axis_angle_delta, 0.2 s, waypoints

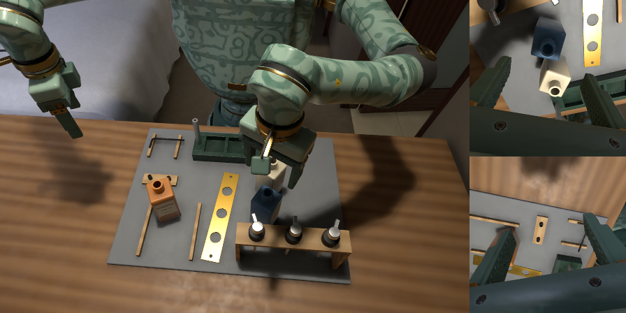R 498 -276 247, 1 0 -100, -87 -50 -1, 76. L 550 129 231, 0 0 -100, -41 -91 0, 78. Base. Camera 853 119 695, -57 -11 -82, -17 99 -1

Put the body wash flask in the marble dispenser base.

right position: 0.0 0.1 -1.0; rotation: 0.65 0.76 -0.02 0.5
left position: 0.0 0.1 -3.7
